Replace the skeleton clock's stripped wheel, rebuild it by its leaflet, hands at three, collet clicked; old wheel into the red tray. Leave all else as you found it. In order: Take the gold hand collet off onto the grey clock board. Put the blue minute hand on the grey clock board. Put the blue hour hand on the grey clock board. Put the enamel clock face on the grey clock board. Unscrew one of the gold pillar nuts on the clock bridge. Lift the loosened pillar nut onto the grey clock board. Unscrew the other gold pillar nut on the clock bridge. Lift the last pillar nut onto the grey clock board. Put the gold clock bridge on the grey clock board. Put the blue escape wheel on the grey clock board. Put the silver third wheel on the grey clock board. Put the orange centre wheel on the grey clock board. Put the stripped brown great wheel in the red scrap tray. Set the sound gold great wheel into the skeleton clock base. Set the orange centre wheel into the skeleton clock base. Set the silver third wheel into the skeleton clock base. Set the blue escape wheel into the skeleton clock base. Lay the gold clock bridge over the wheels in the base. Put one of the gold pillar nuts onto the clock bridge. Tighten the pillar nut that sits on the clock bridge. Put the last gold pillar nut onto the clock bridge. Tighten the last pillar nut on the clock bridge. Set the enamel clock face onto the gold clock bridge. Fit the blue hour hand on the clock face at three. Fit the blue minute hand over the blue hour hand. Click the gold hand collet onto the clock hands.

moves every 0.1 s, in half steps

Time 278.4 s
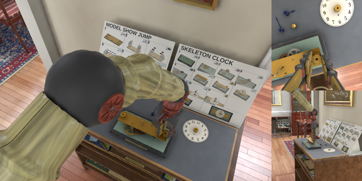C550 R535691357500600500567500426024e484551298

R500496497501620501500
R500496497501620501500
R500496497501620499500
R500496497501620499500
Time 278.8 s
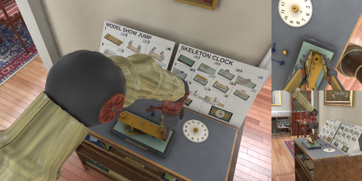C550 R535691357500600500494500400024e484551298

R500496497501620501500
R500496497501620501500
R500496497501620499500
R500496497500620500500
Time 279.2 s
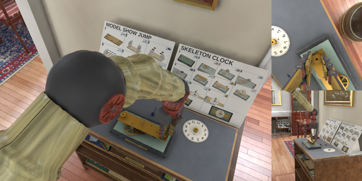C550 R535691357500600500412500452024e484551298

R500496497500620500500
R500496497500618500500
R500496497500610500500
R500496497500570500500
